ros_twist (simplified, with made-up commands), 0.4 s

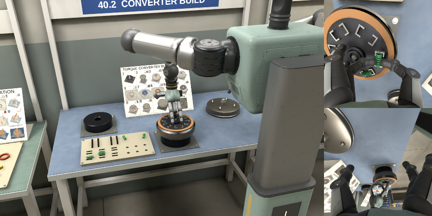R 431 -72 181, -2 34 -94, -100 0 2, 119, tips 0 -69 145, 23 103 129, 0 67 147, -23 103 129. L 451 261 99, -17 0 -98, 98 0 -17, 8, tips 0 15 129, 23 -79 145, 0 -11 131, -23 -79 145. Base. Camera -803 591 827, 86 -19 -47, -22 -97 -2

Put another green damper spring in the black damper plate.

right_twist: {linear: {x: 0.000, y: 0.000, z: 0.000}, angular: {x: 0.00, y: 0.00, z: 0.00}}
right_gripper: {position: 0.118}
right_thumb: {thumb_x: 0.000, thumb_y: 0.000, thumb_z: 0.000}
right_index: {index_x: 0.000, index_y: 0.000, index_z: 0.000}
right_middle: {middle_x: 0.000, middle_y: 0.000, middle_z: 0.000}
right_ring: {ring_x: 0.000, ring_y: 0.000, ring_z: 0.000}
left_twist: {linear: {x: -0.001, y: 0.001, z: 0.002}, angular: {x: 0.00, y: 0.00, z: 0.00}}
left_gripper: {position: 0.008}
left_thumb: {thumb_x: 0.000, thumb_y: 0.017, thumb_z: 0.008}
left_index: {index_x: 0.000, index_y: -0.002, index_z: 0.000}
left_middle: {middle_x: 0.000, middle_y: -0.021, middle_z: 0.010}
left_ring: {ring_x: 0.000, ring_y: -0.002, ring_z: 0.000}
cmd_vel: {linear: {x: 0.000, y: 0.000}, angular: {z: 0.000}}
